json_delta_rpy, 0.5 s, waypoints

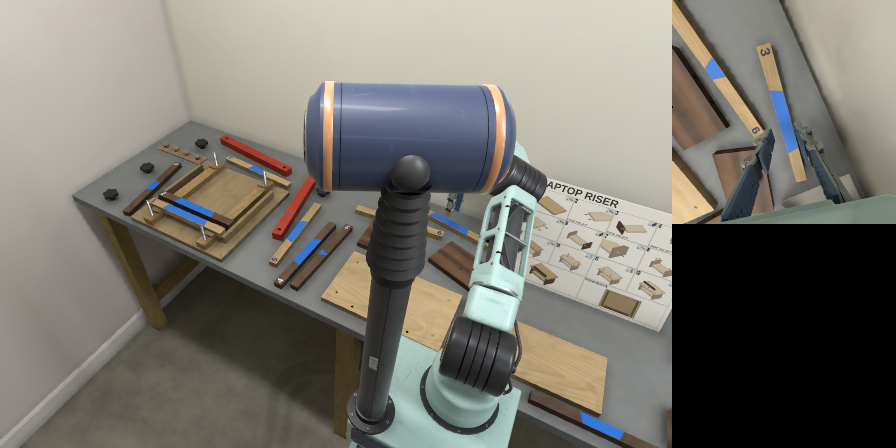R 671 197 86, 0 -1 -100, 98 -21 0, 36. Base. Camera -430 30 991, 64 34 -68, 48 -87 2

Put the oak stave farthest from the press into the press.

{"arm": {"position": {"x": 2.4, "y": 1.4, "z": -59.1}}, "base": {"forward": -0.1, "left": 0.3, "turn_left": 0.0}}
